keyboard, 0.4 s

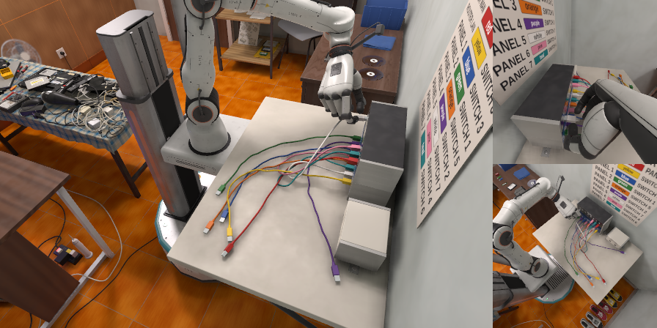R 317 578 722, 44 86 -27, -54 1 -84, 13, tips 24 42 155, 24 91 157, 9 62 105, -14 57 93, -30 55 85. Base. Camera 698, -4 73 68, 100 5 0

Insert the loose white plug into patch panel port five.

> a1 k1 x1
